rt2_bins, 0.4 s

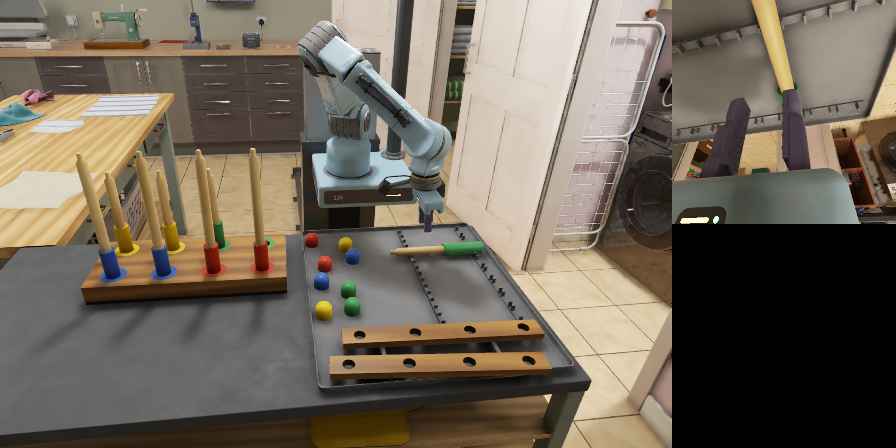R 561 104 968, -1 7 -100, -100 0 1, 31. Base. Camera 1456 -221 1478, -86 11 -49, 12 99 1

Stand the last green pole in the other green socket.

0 123 160 105 162 127 128 146 128 128 128
